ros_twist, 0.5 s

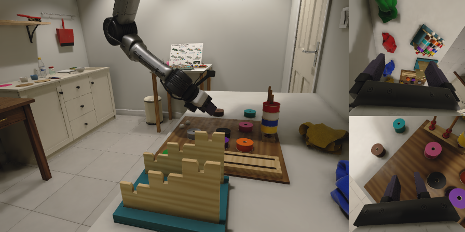R -109 -129 94, -56 48 -68, 65 76 0, 34. L 606 135 401, 0 0 -100, 0 -100 0, 94. Base. Camera 654 6 356, -88 -31 -35, -32 95 -6

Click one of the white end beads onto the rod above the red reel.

right_twist: {linear: {x: -0.054, y: -0.151, z: -0.063}, angular: {x: 0.07, y: 0.06, z: -0.14}}
right_gripper: {position: 0.034}
left_twist: {linear: {x: 0.000, y: 0.000, z: 0.000}, angular: {x: 0.00, y: 0.00, z: 0.00}}
left_gripper: {position: 0.094}
cmd_vel: {linear: {x: 0.000, y: 0.000}, angular: {z: 0.000}}
